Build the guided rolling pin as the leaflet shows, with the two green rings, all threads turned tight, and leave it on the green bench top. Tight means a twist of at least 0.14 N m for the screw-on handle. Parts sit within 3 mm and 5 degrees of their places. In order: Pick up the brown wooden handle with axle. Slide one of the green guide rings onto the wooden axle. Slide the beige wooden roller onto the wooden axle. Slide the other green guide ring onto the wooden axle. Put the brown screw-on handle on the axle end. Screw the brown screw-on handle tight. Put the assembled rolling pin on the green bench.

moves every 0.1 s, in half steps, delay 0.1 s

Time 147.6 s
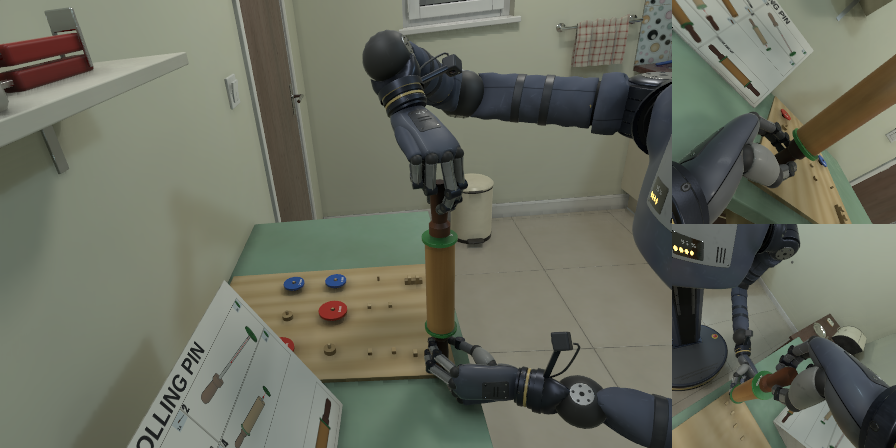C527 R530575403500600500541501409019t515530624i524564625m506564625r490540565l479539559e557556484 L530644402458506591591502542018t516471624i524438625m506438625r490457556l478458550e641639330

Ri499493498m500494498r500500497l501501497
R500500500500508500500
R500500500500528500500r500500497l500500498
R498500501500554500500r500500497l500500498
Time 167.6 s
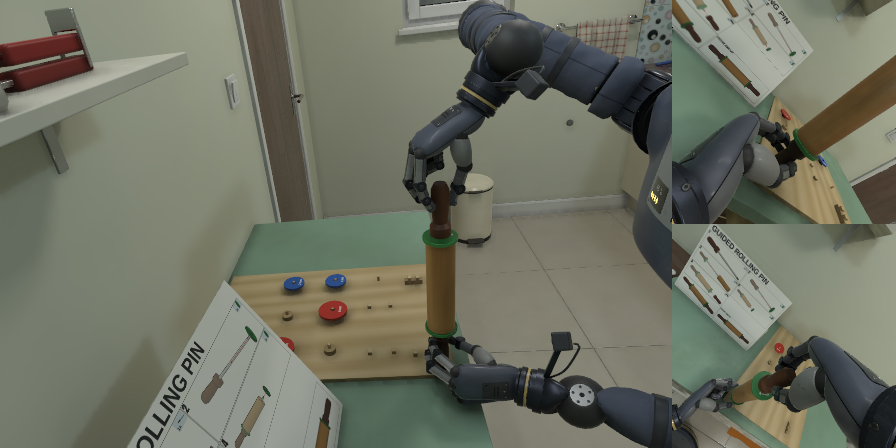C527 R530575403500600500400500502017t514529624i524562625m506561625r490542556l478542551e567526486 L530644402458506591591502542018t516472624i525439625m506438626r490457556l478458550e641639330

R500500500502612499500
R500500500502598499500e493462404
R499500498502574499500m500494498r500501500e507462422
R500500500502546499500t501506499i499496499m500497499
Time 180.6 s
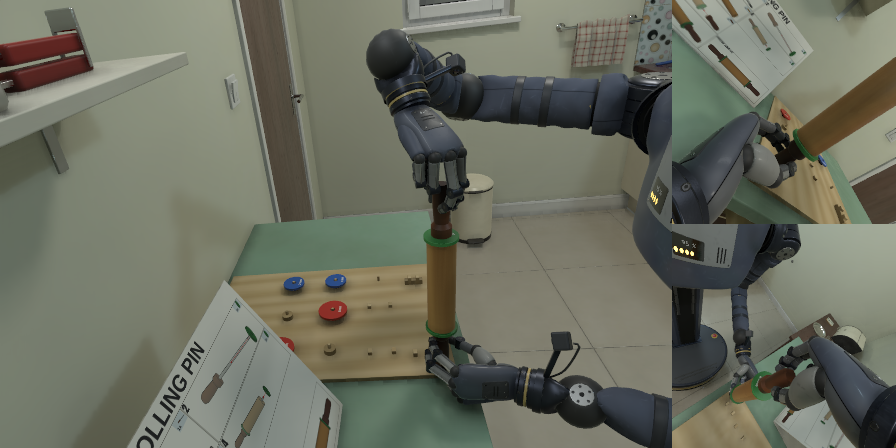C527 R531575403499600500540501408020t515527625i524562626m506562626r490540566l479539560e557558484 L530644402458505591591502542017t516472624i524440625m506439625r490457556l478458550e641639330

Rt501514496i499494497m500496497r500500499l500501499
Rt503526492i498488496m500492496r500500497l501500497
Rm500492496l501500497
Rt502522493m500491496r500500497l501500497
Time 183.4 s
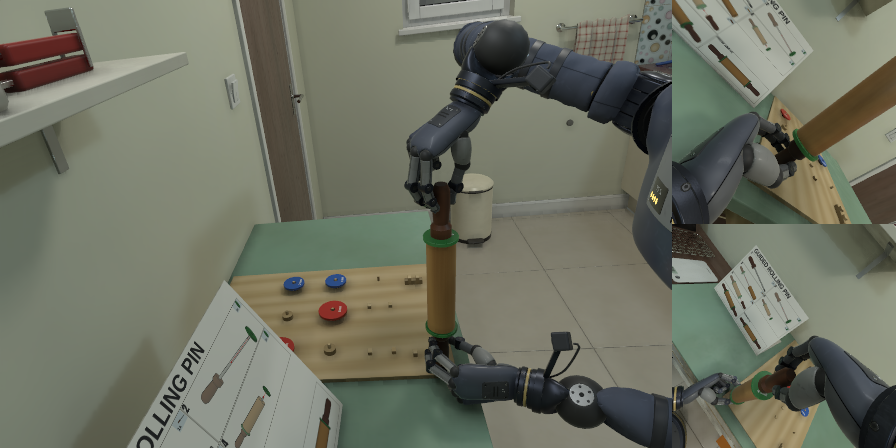C527 R531575403499600500406499465016t514530624i524562625m507561625r490543556l478541551e567536492 L530644402458505591591502542017t515472624i524440625m506439625r490457556l478458550e641639330

R500498500500546500500
R501498497500556500500
R501498497500556500500
R500498500501556502500
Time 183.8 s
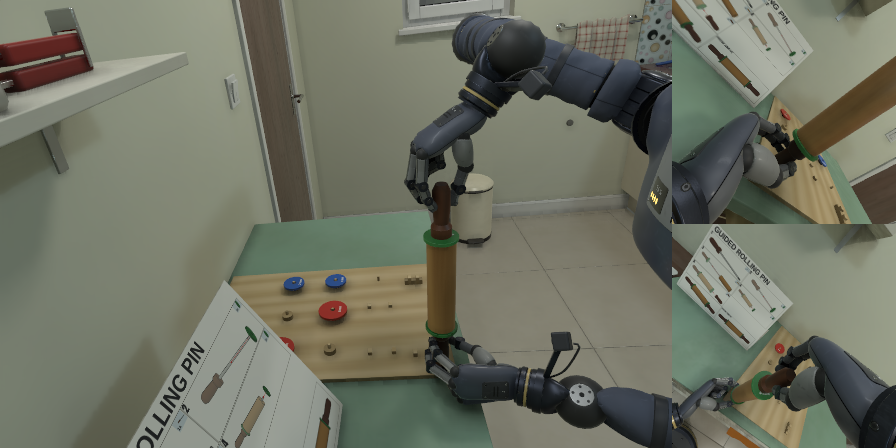C527 R531575403500600500400500497016t514530624i524562625m507561625r490543556l478541551e565532486 L530644402458505591591502542017t515472624i524440625m506439625r490457556l478458550e641639330

R498498501501552502500
R500498500500532500500t507530488e497478469
hold
hold
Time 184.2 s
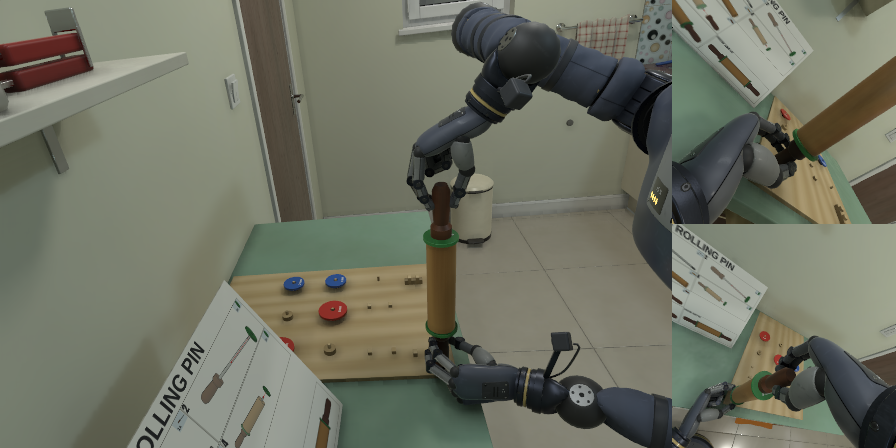C527 R531575403499600500404499526016t515530624i524562625m507561625r490543556l478541551e563527477 L530644402458505591591502542017t515472624i524440625m506439625r490457556l478458550e641639330

hold
hold
R499498498500518500500
R499498498500536500500e500474466
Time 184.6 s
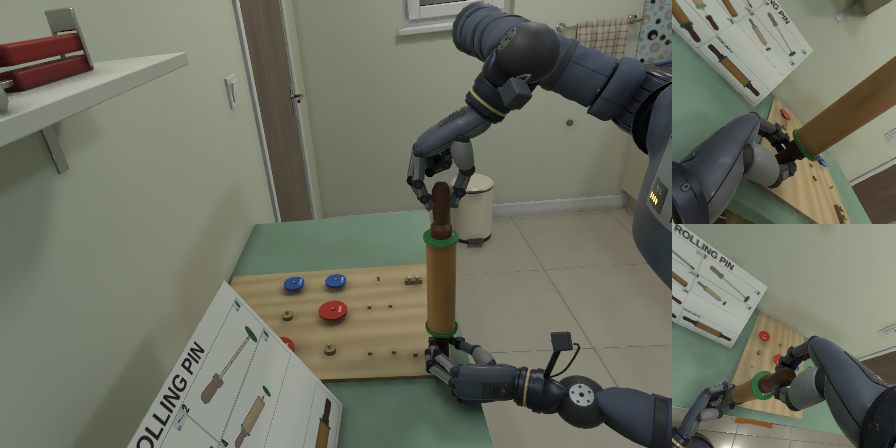C527 R531575403499600500404499528016t515530624i524562625m507561625r490543556l478541551e563526477 L530644402458505591591502542017t515472624i524440625m506439625r490457556l478458550e641639330

R499498498500542500500e508460458
R500498500500538500500e510458460
R500498500500524500500
hold
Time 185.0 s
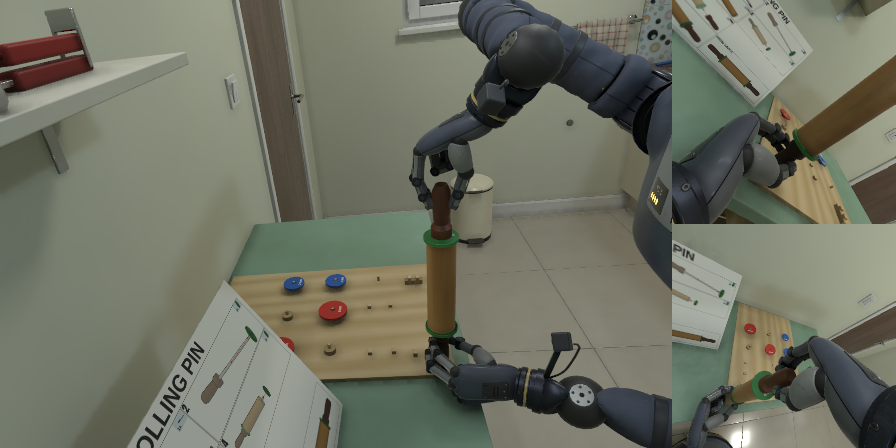C527 R531575403499600500415499553016t513530624i524562625m507562625r490543556l478541551e564519470 L530644402459505591591502541017t515471624i524439626m506439625r490457556l478458550e641639330

R499498503
hold
hold
Rt509529488i497484494m499485493
R500498500502502499500
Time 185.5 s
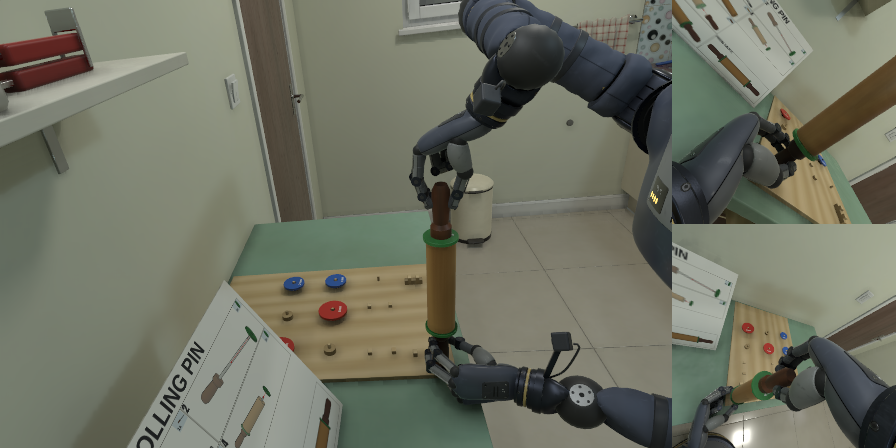C527 R531575403499600500416499554016t513530624i524561625m507562625r490543556l478541551e564519469 L530644402459505591591502541017t515471624i524439626m506438625r490457556l478458550e641639330

R500498500500504500500
R500498500500506500500
R500498500500506500500e507488491
R500498500500506500500e511482489
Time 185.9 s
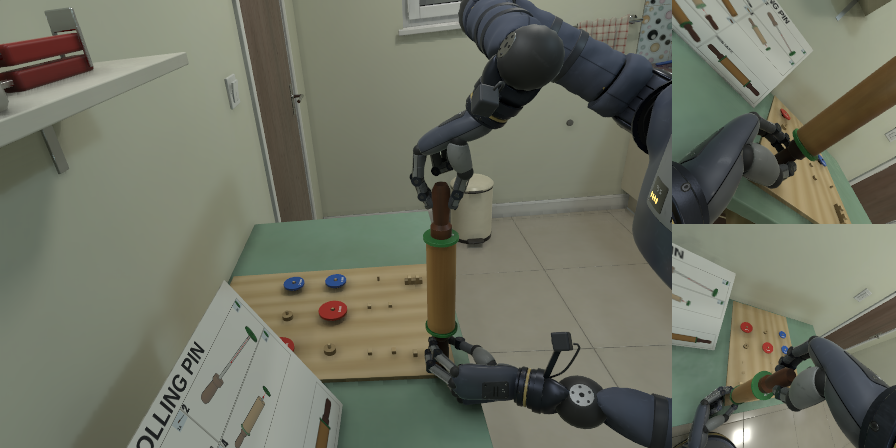C527 R531575403499600501417499556016t513530624i524561625m507562625r490543556l478541551e564518468 L530644402459505591591502541017t515471624i524439626m506438625r490457556l478458550e641639330

Rt510530488
hold
R498498501500502500500
hold
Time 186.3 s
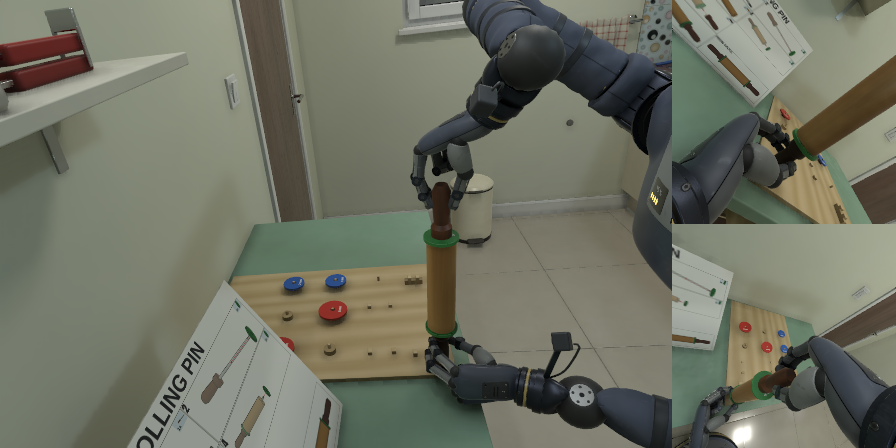C527 R531575403499600500418499558016t514530624i524562625m507562625r490543556l478541551e565516467 L530644402459505591591502541017t515471624i524439626m506438626r490457556l478458550e641639330

hold
R500498500500490500500t510529488m498486493 Lt500473490
R500498500500478500500t508521493i498489496m499490495 Lt499475491i498515494m500514493
R499498503500474500500t502507498i499496499m500496499 Lt499476492i498514494m500513494
R498498501500476500500t499499500i500501500m501501501 Lt499477493i497513495
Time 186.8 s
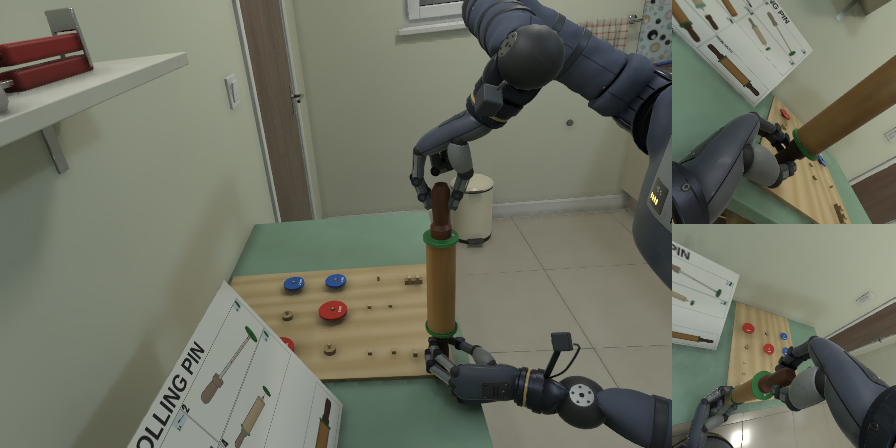C527 R531575403499600501415499553016t515530624i524562625m506561625r490543556l478541551e565517469 L530644402459505591591502541017t516471624i524439626m506438626r490457556l478458550e641639330

R500498500500484500500t498498500i500502500m501503500 Lt498478493i497513495m498512495
Rt499497500i500503500m501504500
R500500500497496499500t499497500i500503500m500505500 Li498512496
R500500500493494498500t500490500i500510500m500511500r500498504l500500503 Lt499478493
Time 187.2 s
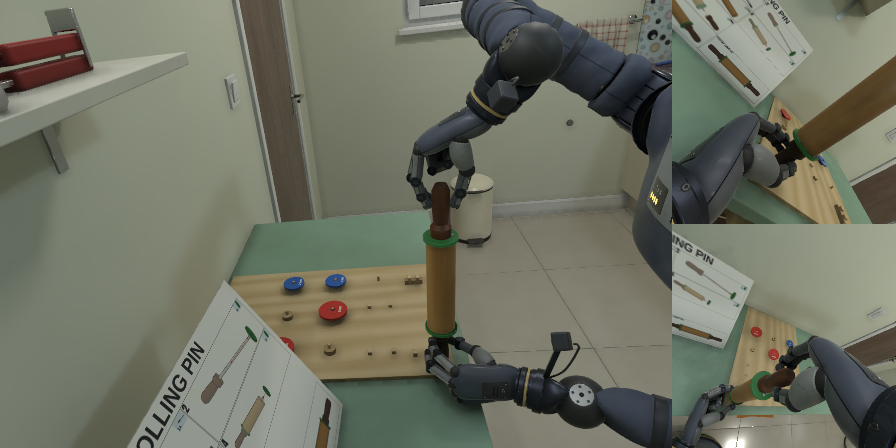C527 R531575403499600501408499540022t515527625i524564626m507564626r490543556l478541551e566518472 L530644402458506591591502542018t516472624i524439625m506439625r490457556l478458550e641639330

R499500503487488501500t500483500i500518500m499518500r500499503l500499503
R500500504483482500500t501482500i500519500m500519500r500498507l501498506
R498500507478476500500t501488500r500499504l500499504
R498502507476472499500r500500504l500500503
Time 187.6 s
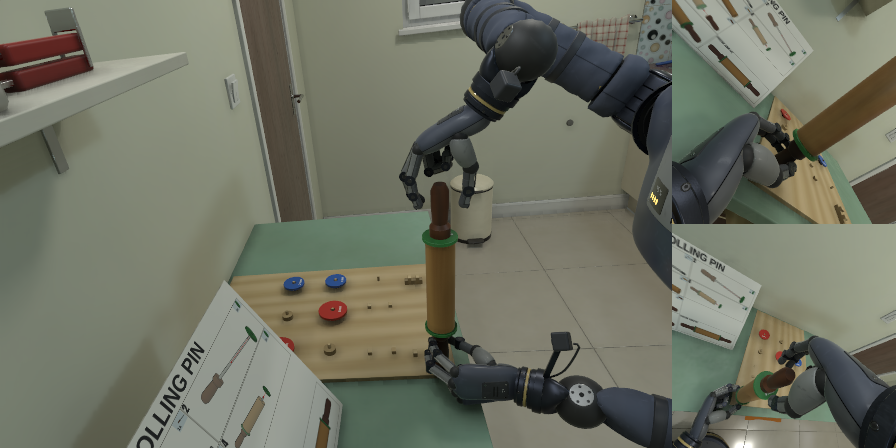C527 R531575403499600494406501534049t514514625i524579626m507579626r490542559l478541553e567521479 L530644402458505591591502542018t515472624i524439625m506439625r490457556l478458550e641639330

R498502505474472499500t500499500r500500502l500500502e520540567
R498502505472472500500r500500502
R498500505472472500500m499500500r500500502
R498502505475472501500r500500502l501500501
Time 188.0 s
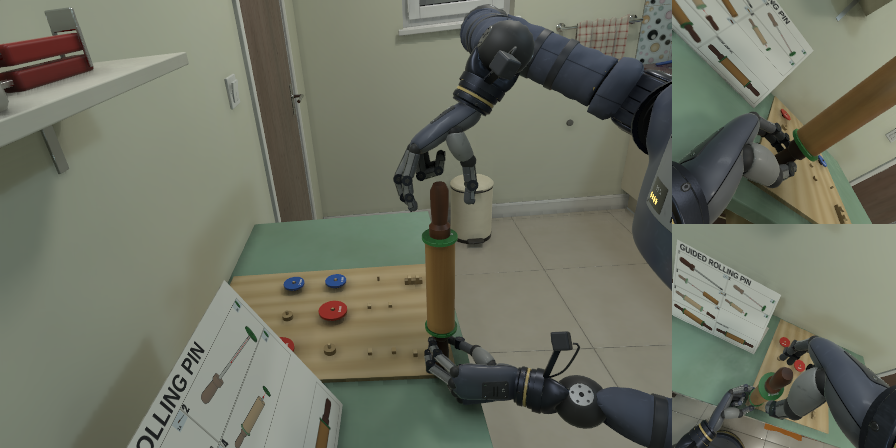C527 R531575403504596474401507510066t515506625i524587626m507588626r490541564l478540558e570530493 L530644402458506591591502542018t515472624i524439625m506439625r490457556l478458550e641639330

R498502505475472501500r500499501
R498502505474472499500
R496502506474472499500
R496504506474472499500
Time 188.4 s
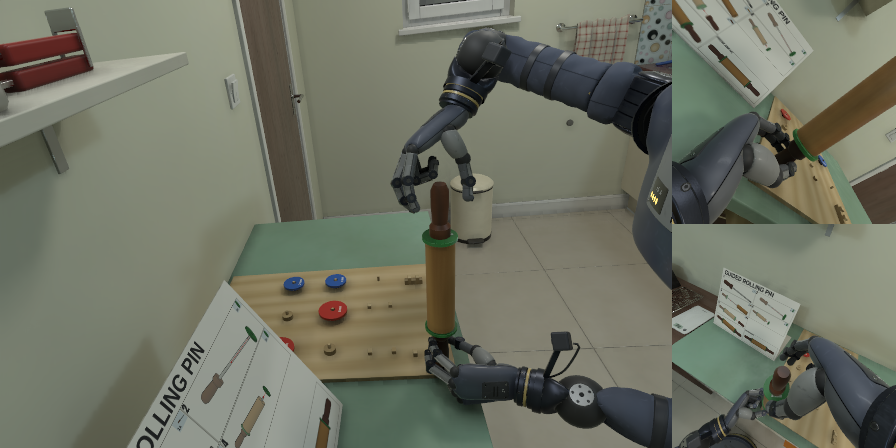C527 R531575404511590457401506487066t515506625i524587626m506588626r490540566l479539559e575542504 L530644402458506591591502542018t515472624i524439625m506439625r490457556l478458550e641639330

R495506504473474497500
R496510506471476498500
R495520508471480496500
R492530514469486493500
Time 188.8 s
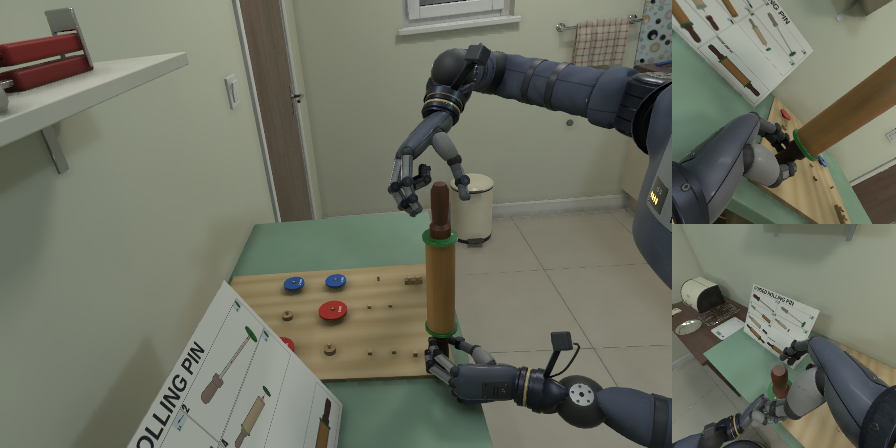C527 R530576404522579443406503467066t515506625i524587626m506588626r490540566l479539559e579554511 L530644402458506591591502542018t515472624i524439625m506439625r490457556l478458550e641639330

R490544519466494490500e527564520
R491556521465498488500e534570521
R492570518465500486500e534580515
R492582514465500486500e529588504
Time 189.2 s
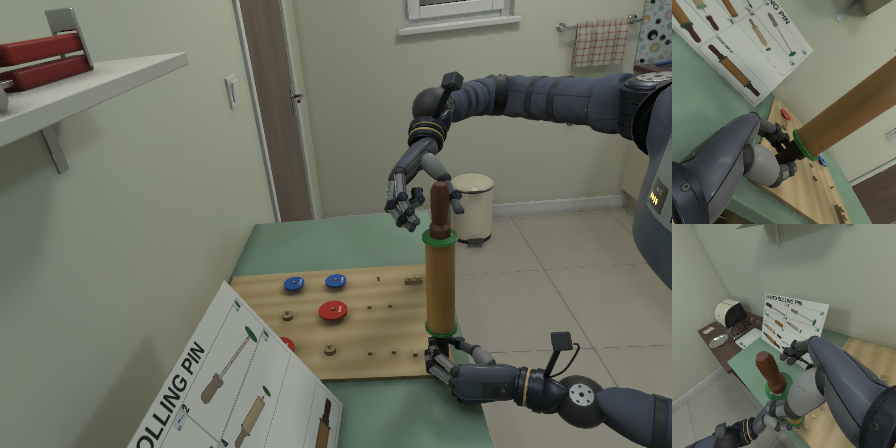C527 R529584407531562428408500461066t515506625i524587626m506588626r490540566l479539559e585568515 L530644402458506591591502542018t515472624i524439625m506439625r490457556l478458550e641639330

R494596507465500486500
R495604504467500487500
R496600501470500488500
R498586501475500490500
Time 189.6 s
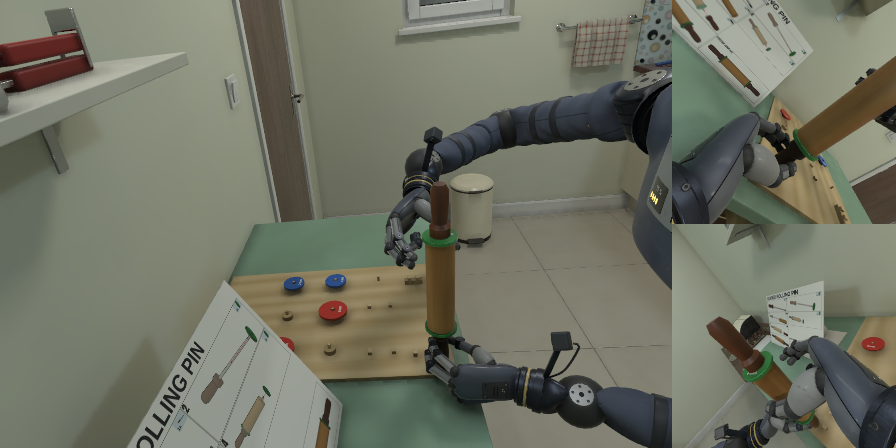C527 R528603409537537415408500460066t515506625i524587626m506588626r490540566l479539559e591589514 L530644402458506591591502542018t515472624i524439625m506439625r490457556l478458550e641639330

R499562498482500492500
R499540498490500495500
R500520500495500498500
R500506500
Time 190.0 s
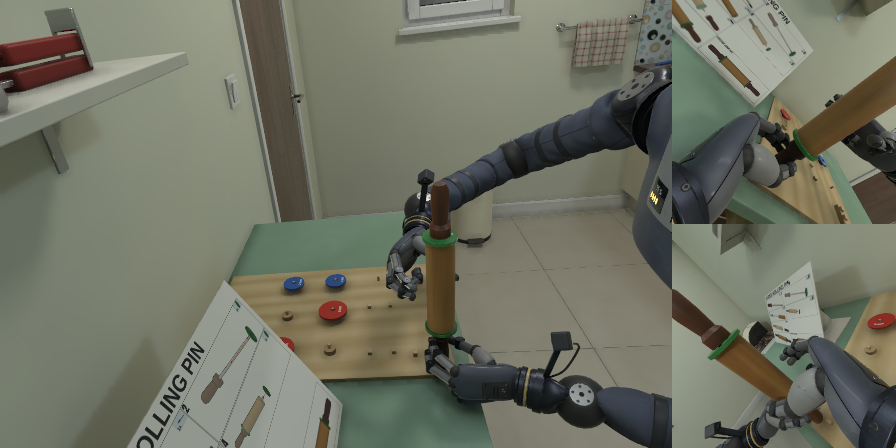C527 R527617409538522410408499461066t515506625i524587626m506588626r490540566l479539559e595604509 L530644402458506591591502542018t515472624i524439625m506439625r490457556l478458550e641639330

Lt498479493m500511495
hold
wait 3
R501500497
R502502493
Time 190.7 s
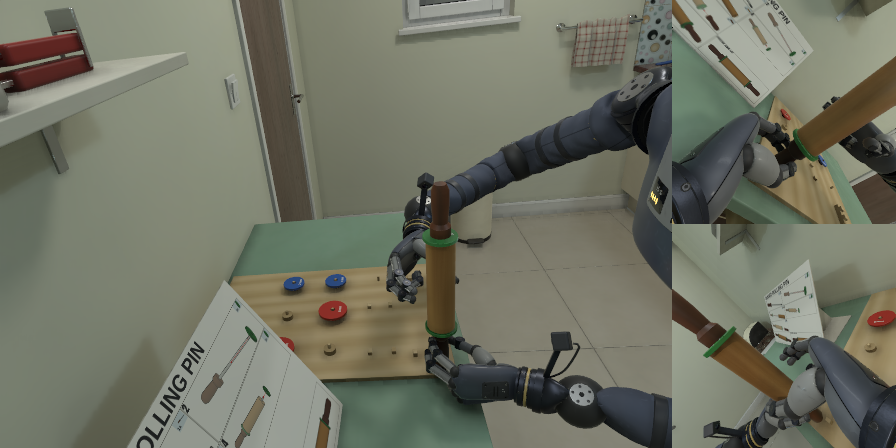C527 R527617409538522410408500461066t515506625i524587626m506588626r490540566l479539559e596605508 L530644402458506591591502542018t515472624i524439625m506439625r490457556l478458550e641639330

R505502490
R505502485e496496500
R507502484
R505502485t500503500i500498500m500496500
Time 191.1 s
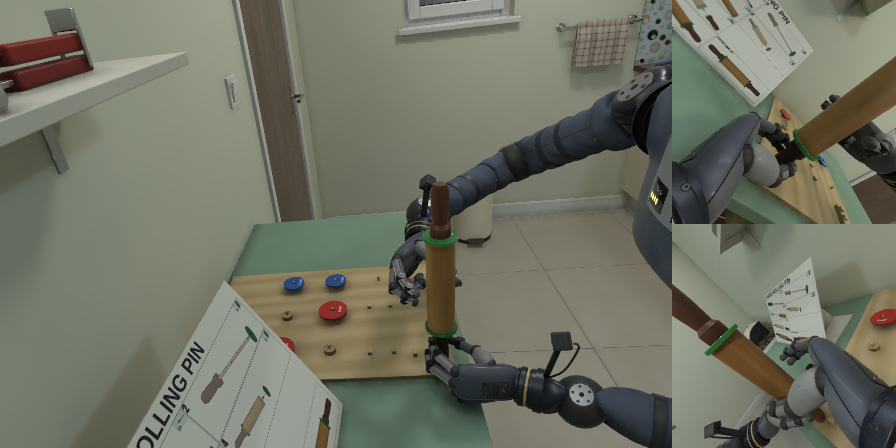C527 R528618407538522410408500461066t515506625i524587626m506588626r490540566l479539559e595605508 L530644402458505591591502542018t515472624i524439625m506439625r490457556l478458550e641639330

R506502487499500498500t500504500i500497500m500495500
R503502492m500495500
Rt500504500i500497500m500495500
Rt500504500i500496500m500495500
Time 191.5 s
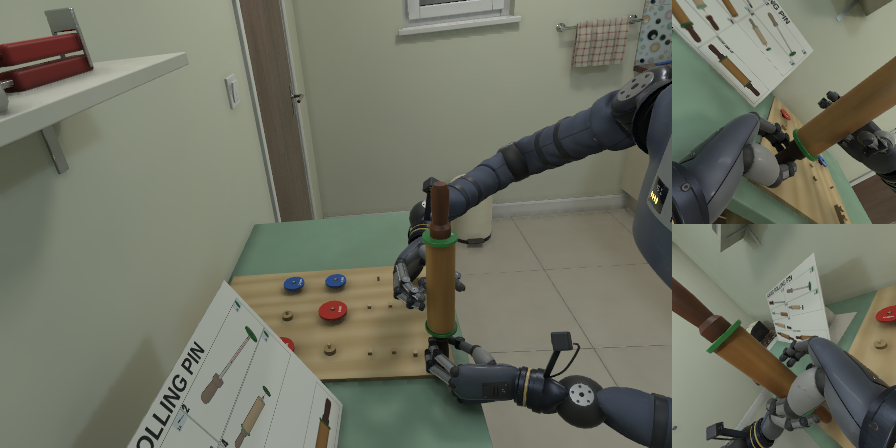C527 R530618404539521410408500461059t515509625i524585626m506583626r490540566l479539559e595605507 L530644402458505591591502542018t515472624i524439625m506439625r490457556l478458550e642639331

Rm500494500
Rt500504500i500496500m500494500
Rt500504500i500495500m500494500
Rt500504500i500494500m500494500
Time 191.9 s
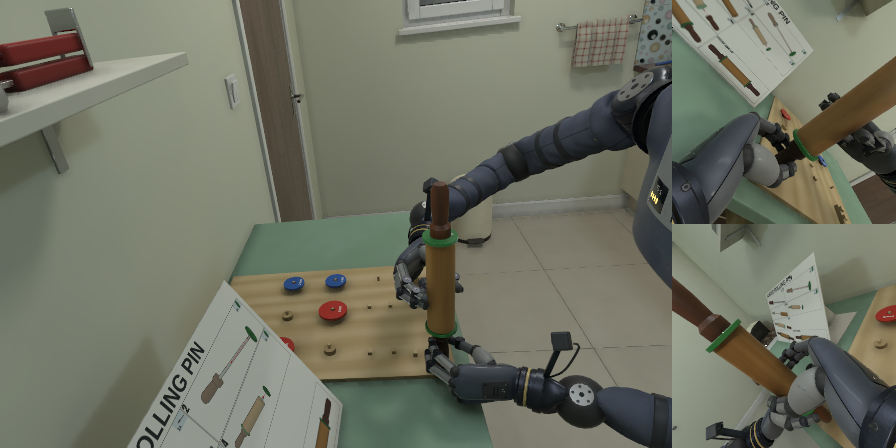C527 R530618404539521410408500461049t515514625i524580626m506576626r490540566l479539559e595605507 L530644402458505591591502542018t515472624i524439625m506439625r490457556l478458550e642639331

Rt500504500i500494500m500499500
Rt500499499i500493499
Ri500493499
Rt500505499i499497499m500495498
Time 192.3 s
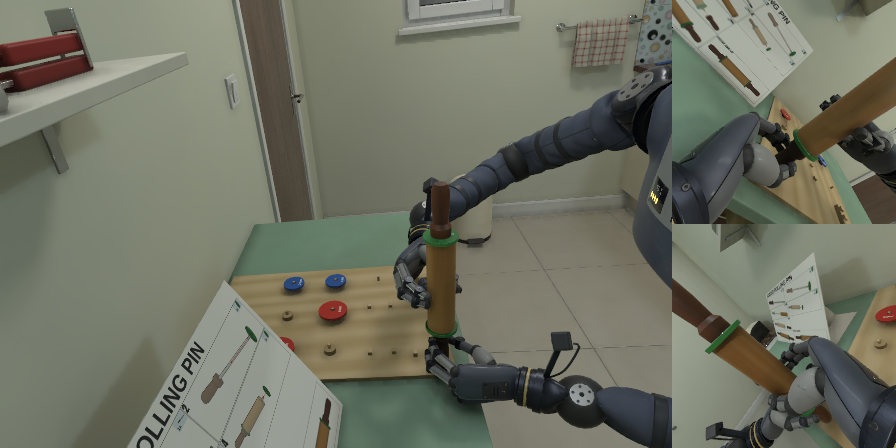C527 R529618404539521410408500461043t515516625i524574626m506574626r490540566l479539559e595605507 L530644402458505591591502542018t515472624i524439625m506439625r490457556l478458550e642639331

Rt501516498i499495499m500492497r500501498l500500499
Rt502524496i499493498m500490497r500500497l500500497
Rt502524495i499491498m500490497r500500497
Ri499490498m500489497r500500497l501500498
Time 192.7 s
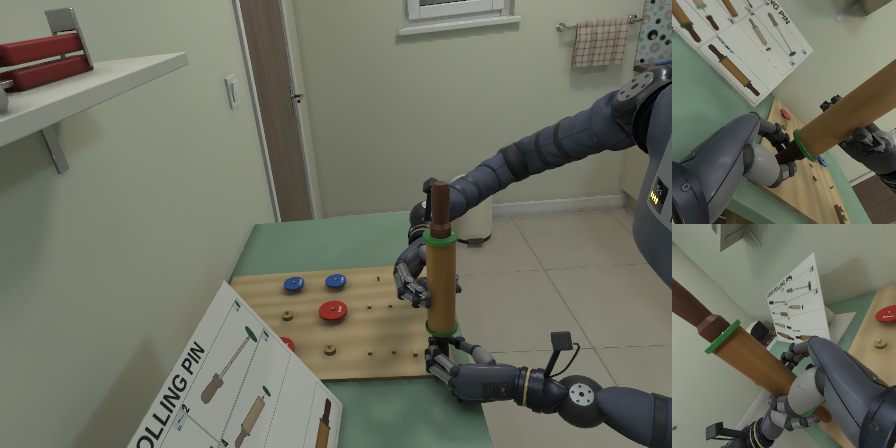C527 R530618404539521410408500461040t515516624i524572625m506572625r490540565l479540558e595605507 L530644402458505591591502542018t515472624i524440625m506439625r490457556l478458550e642639331

Rt501522496r500500497l501501498
Rr500500497l501501498
Rr500500497l500500498
R497502499r500501497l500500498
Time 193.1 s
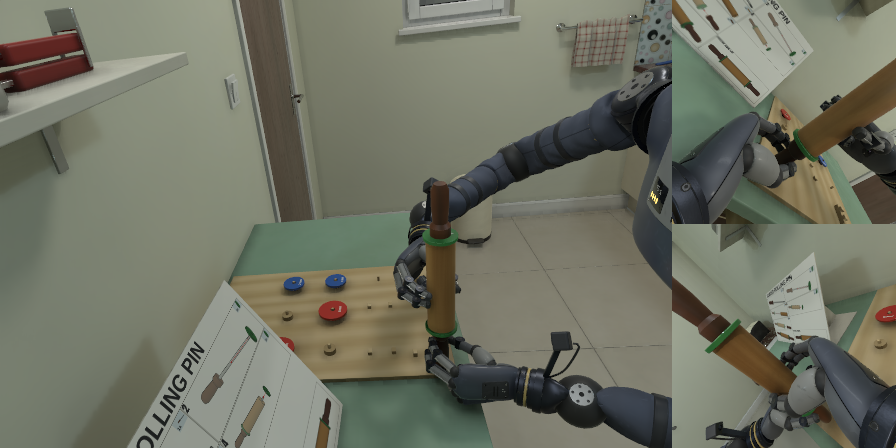C527 R530618404539521410408500461039t515517624i524572625m506572625r490540561l479540555e595605507 L530644402458505591591502542018t515472624i524440625m506439625r490457556l478458550e642639331

Lt499489497i499506498m500505498
R500500500r500501498l500501498 L499504498498500501500t500501500i500501500m500501500
R500500500 Lt500502500i500499500m500499500
L500504500t499502500i500497500m500497500
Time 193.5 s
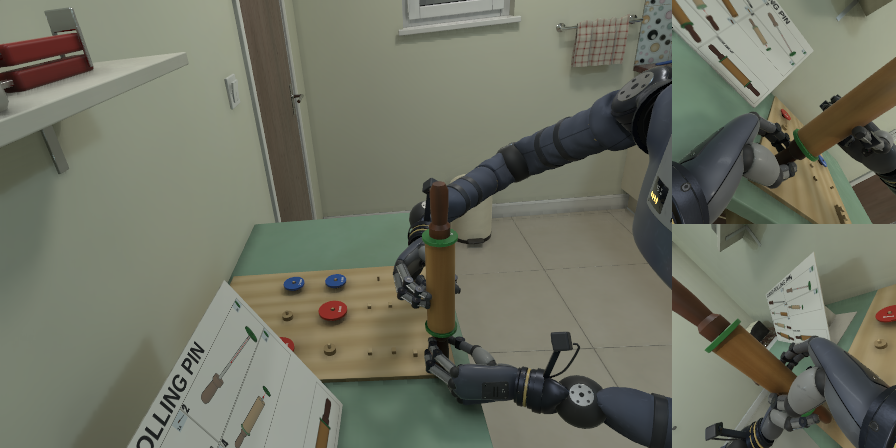C527 R529618404539521410408500461039t515517624i524572625m506572625r490541558l479540553e594605507 L530644402458506591591502542019t516473624i524439625m506438625r490457556l478458550e642639331

Rr499501499l500501499 L501502497t499503500i500496500m500496500
L503498492t499507500i500490500m500491500r500501502l500501501
L509494484t500511500i500485500m500486500r501504504l501502505
L511492474t500508500r500501505l501501504
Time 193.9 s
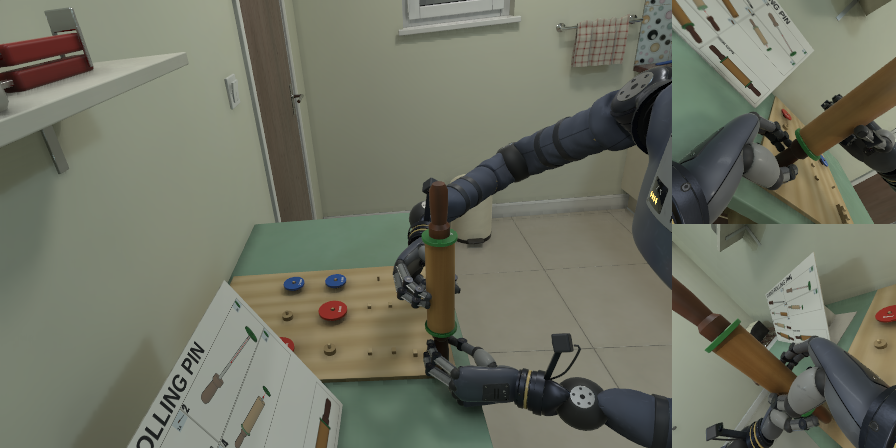C527 R529618404539521410408500461039t515517624i524572625m506572625r490542556l478542551e594605507 L530645401458506591591503542029t515478625i524434626m506433626r490457556l478458551e642639331

R500498500 L515490466t500504500r500501503l501501506
R500492500 L518488459r500499505
R500484500 L518488459l500501504
R500474500 L518490463l500500502
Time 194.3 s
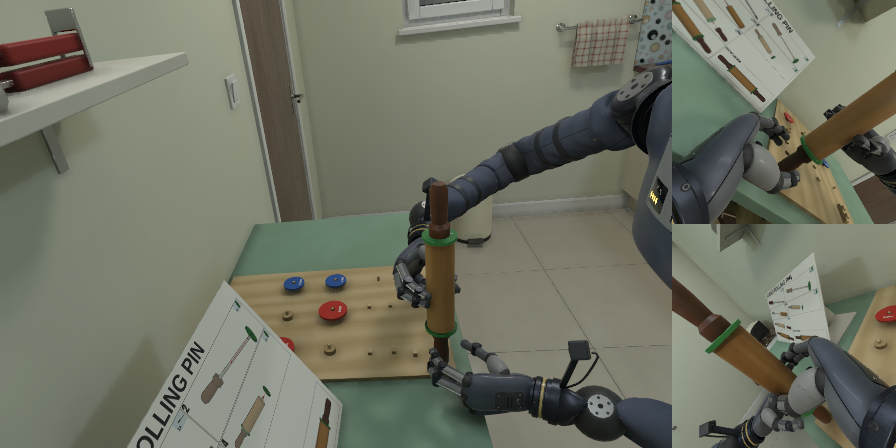C527 R529618404539521410408500461039t514518624i524572625m506573625r490542556l478542551e594605508 L534643394458506591591503542049t515485625i524421626m506422626r490459562l479460557e646637324

R500468506502502499500 L513492472r500500502l500500501
R500464517506506500500 L510494481
R496470529512510498500t505522495m500488496r500501499 L505496490r500501501
R493480543518516497500 L502498495r500501501
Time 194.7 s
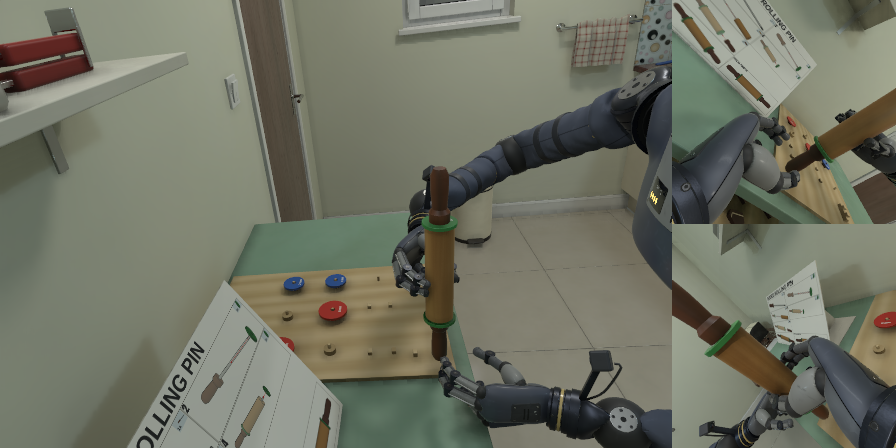C527 R529612406537523410407501463039t513518624i524572625m506573625r490542556l478542551e594600510 L537641388458506591591503542049t515485625i524421626m506422626r490459565l478460559e650634320

R491488555524520495500
R490492564526522496500e520418540
R491494566528522496500
R491496566530522495500
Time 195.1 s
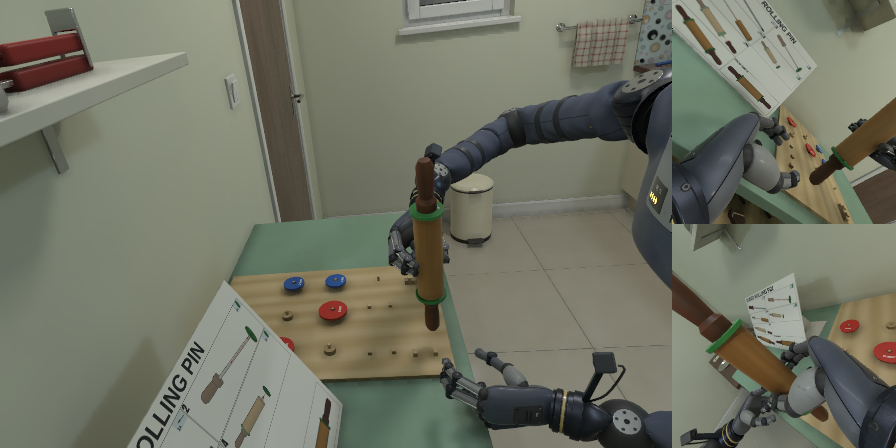C527 R527610417525537411403509477039t515518624i524572625m507573625r490543556l478542551e598585519 L537641387458506591591503542049t515485625i524421626m506422626r490460566l478460559e650634319

R489496566530522495500
R489496566528524494500 L500500500
R490496564528524494500
R490496564530522495500
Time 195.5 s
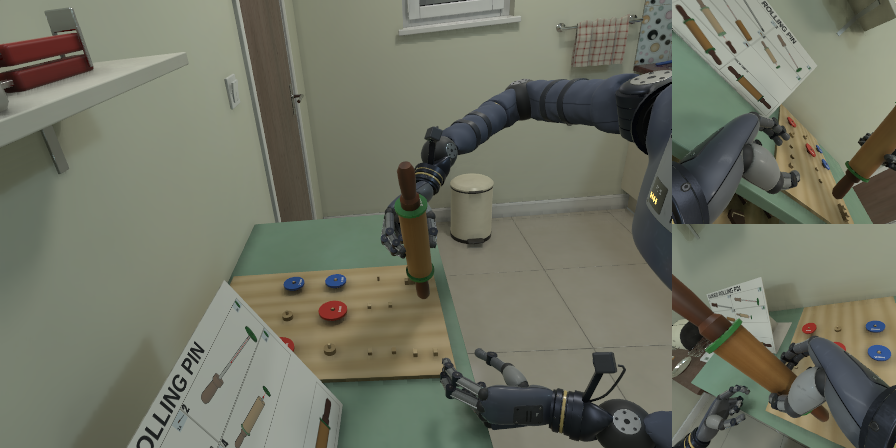C527 R524610432512555417401516497039t515518624i524572625m507573625r490543556l478542551e604572524 L537641387458506591591503542049t515485625i524421626m506422626r490460566l478460559e650634319

R490494564530522495500
R488496564528524496500
R488496563528524496500
R490496562529524493500
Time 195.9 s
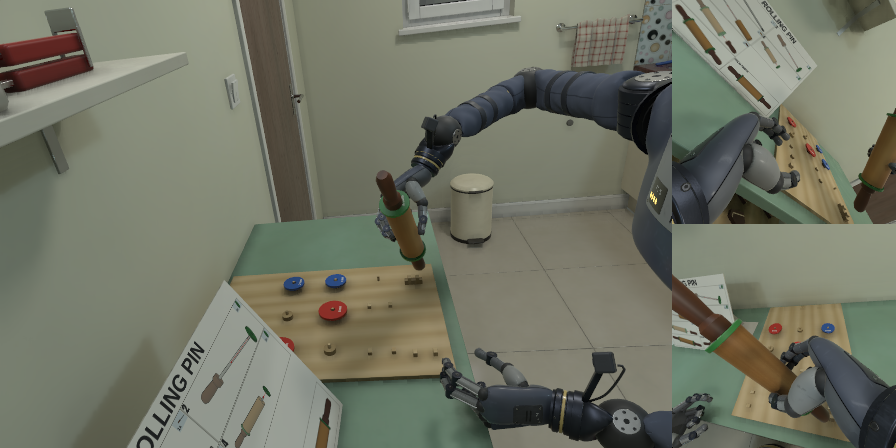C527 R521610446500572430403518518039t515518624i524572625m507573625r490543556l478542551e608566526 L537641387458506591591503542049t515485625i524421626m506422626r490460566l478460559e650634319

R493496548524518495500e501482502
R496498523
hold
hold
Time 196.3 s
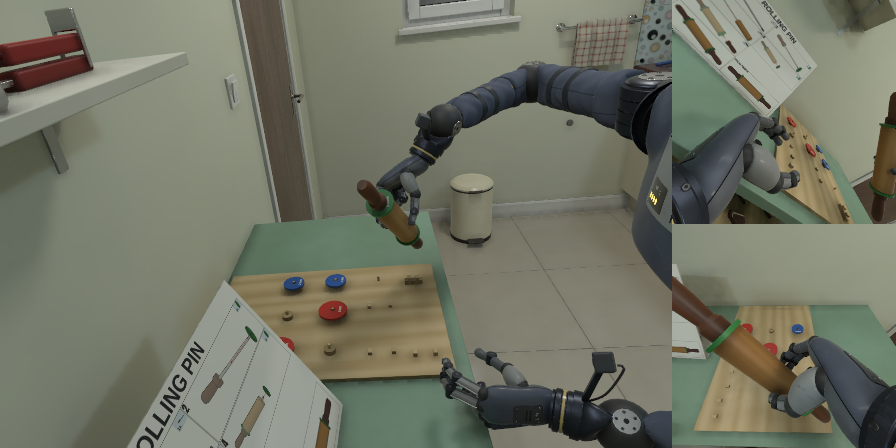C527 R519610457494582443407517533039t516518624i524572625m507573625r490543556l478542551e609563526 L537641387458506591591503542049t515485625i524421626m506422626r490460566l478460559e650634319

R501498497500500500500
hold
hold
R497498525512510498500
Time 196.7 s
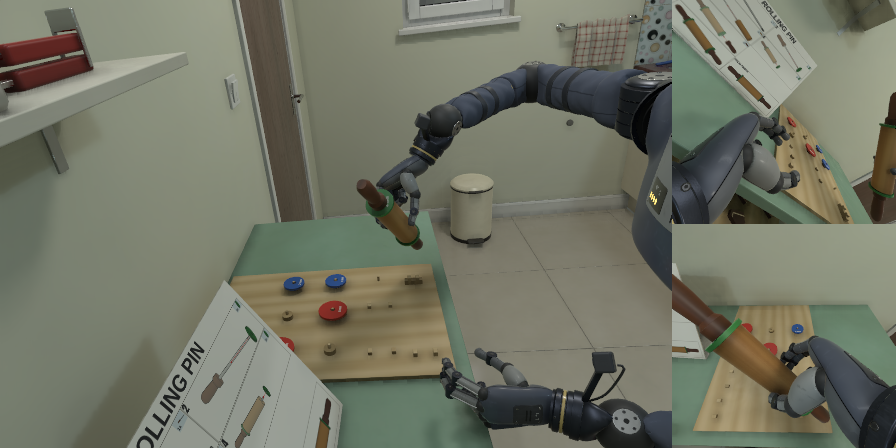C527 R519610457495582443407517533039t516518624i524572625m507573625r490543556l478542551e608564526 L537641387458506591591503542049t515485625i524421626m506422626r490460566l478460559e650634319

R490498553524520495500
R488498564528524496500
R488500564530522495500
R487508567530522495500
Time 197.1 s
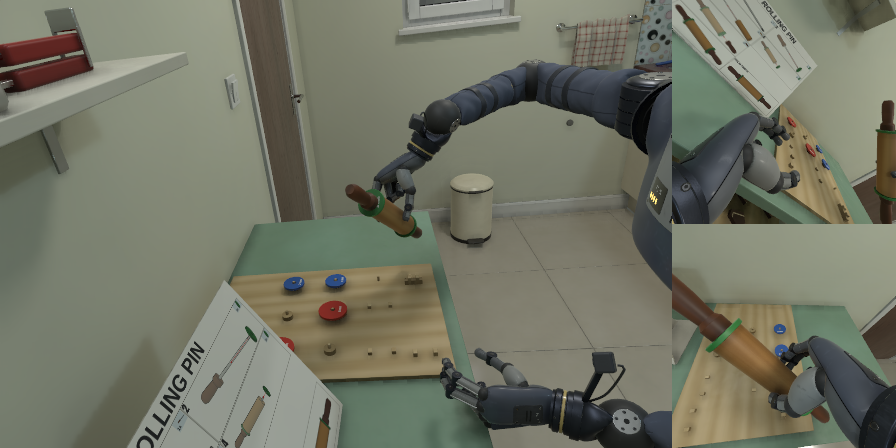C527 R517611466491589456412513546039t516518624i524572625m507573625r490543556l478542551e608562526 L537641387458506591591503542049t515485625i524421626m506422626r490460566l478460559e650634319

R484516570530524495500
R485524572530524495500
R484530575528524496500e481498490
R485534577528524496500e477500492
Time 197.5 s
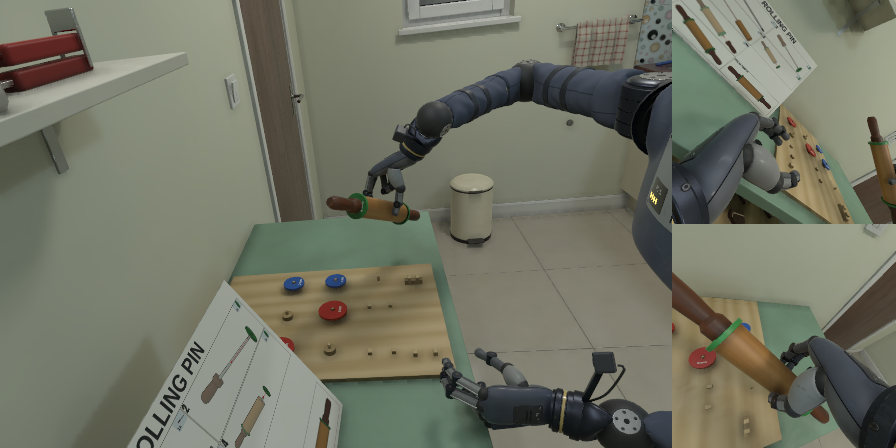C527 R513615483489597479422505562039t516518624i524572625m507573625r490543556l478542551e604562525 L537641387458506591591503542049t515485625i524421626m506422626r490460566l478460559e650634319

R485534577530524495500e473502491
R484536575530524495500
R482534576530524495500
R485534577530524495500
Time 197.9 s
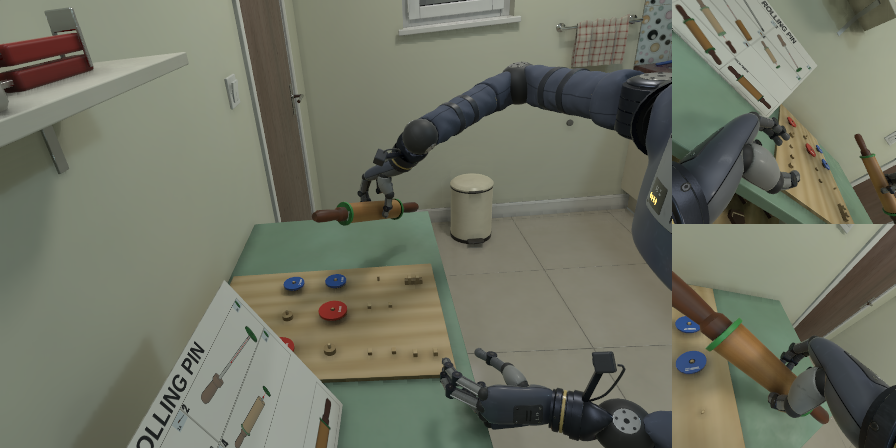C527 R510623500491600502434492575039t516518624i524572625m507572625r490543556l478542551e599563523 L537641387458506591591503542049t515485625i524421626m506422626r490460566l478460559e650634319

R485536577530522495500
R484536575528522496500t500522495m499488496
R484538570526522496500
R487540561524520495500e458516475
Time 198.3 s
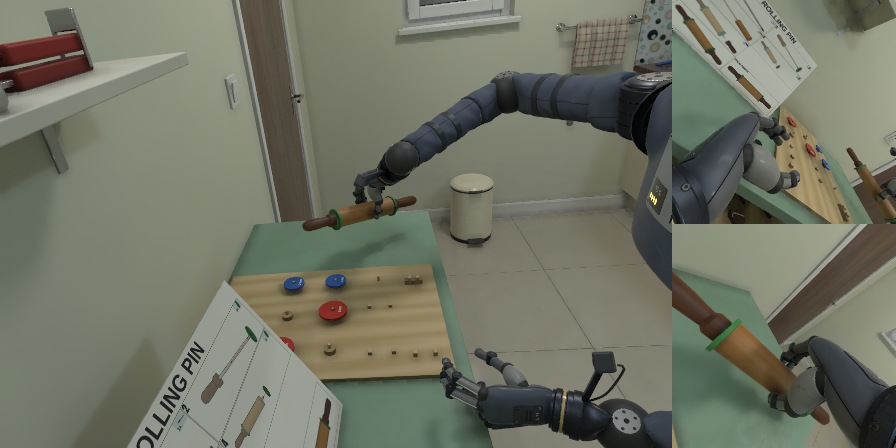C527 R506631518497597524447478582039t517518624i524572625m506572625r490543556l478542551e591567519 L537641387458506591591503542049t515485625i524421626m506422626r490460566l478460559e650634319

R488540547520514497500 Le501498502
R493536531515510499500
R498534516
R500526506
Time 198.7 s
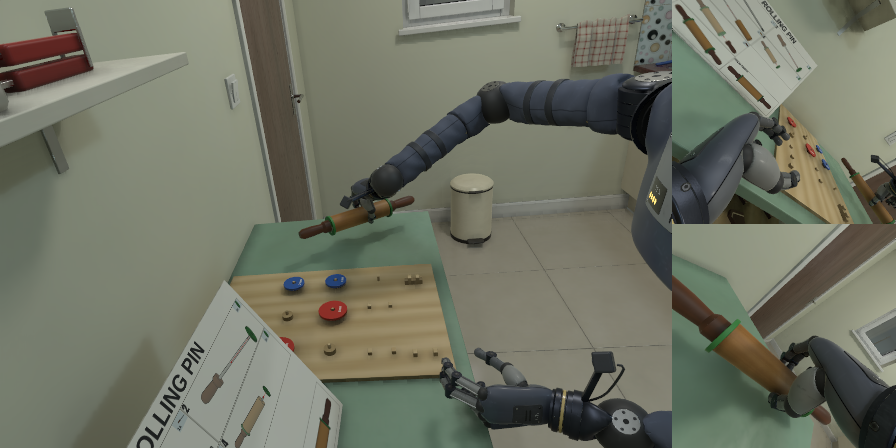C527 R504640530503592538457467584039t516518624i524572625m506572625r490543556l478542551e584571514 L537641387458506591591503542049t515485625i524421626m506422626r490460566l478460559e650634319

R500514500
R501506497
hold
hold
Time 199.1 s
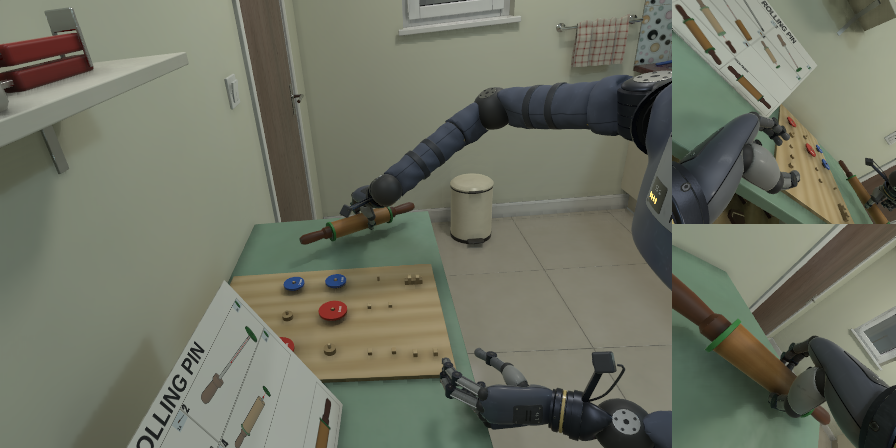C527 R504644531503592539457466584039t516518624i524572625m506572625r490543556l478542551e583573513 L537641387458506591591503542049t515485625i524421626m506422626r490460566l478460559e650634319

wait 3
R499496498
Rt499522495
hold
hold
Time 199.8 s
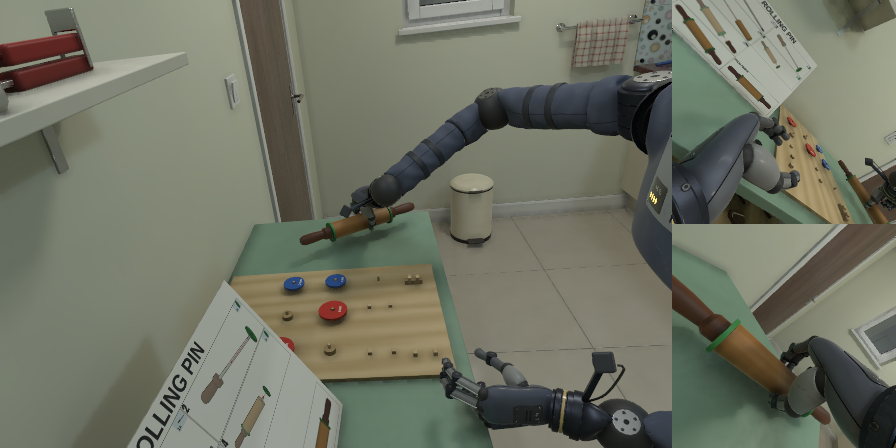C527 R503645530503592539457466584039t515518624i524572625m506572625r490543556l478542551e583573513 L537641387458506591591503542049t515485625i524421626m506422626r490460566l478460559e650634319

hold
hold
R502496499
hold
hold
R501496497
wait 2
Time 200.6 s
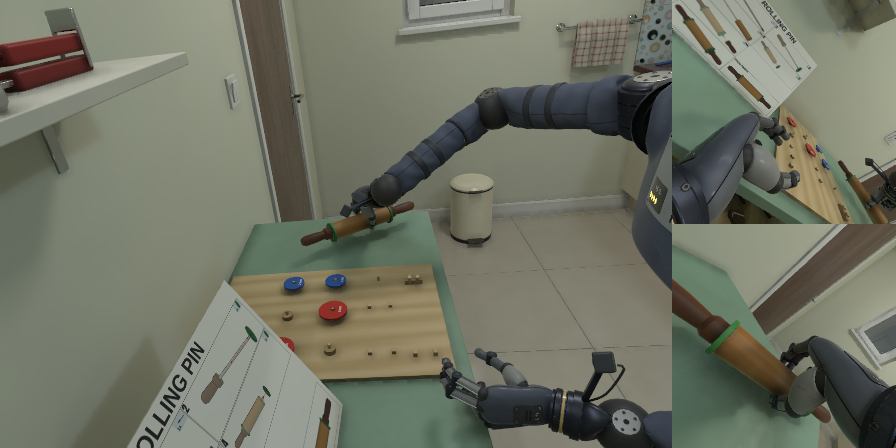C527 R504644530503592539457466584039t515518624i524572625m506572625r490543556l478542551e583573513 L537641387458506591591503542049t515485625i524421626m506422626r490460566l478460559e650634319

R500500500
R500506500502502499500
R500512500
R500516500
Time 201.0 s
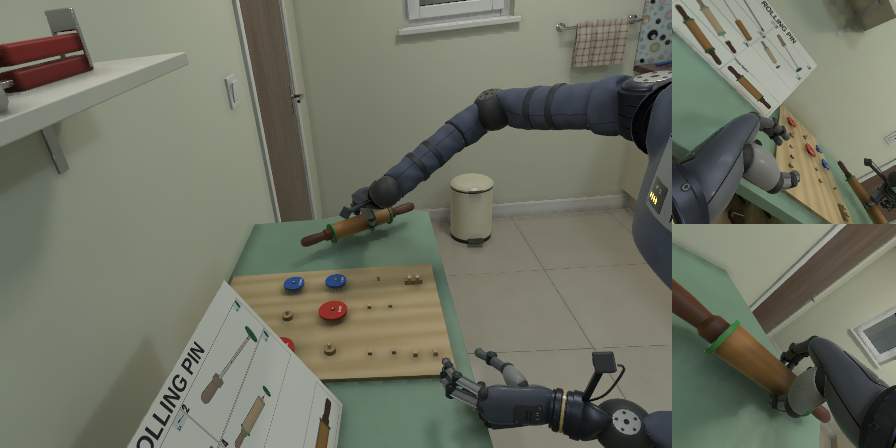C527 R504646531504592539457466584039t515518624i524572625m506572625r490543556l478542551e582574513 L537641387458506591591503542049t515485625i524421626m506422626r490460566l478460559e650634319

R500520500
R500520500
R500516500
R500512500t501516497i499493498m500491497
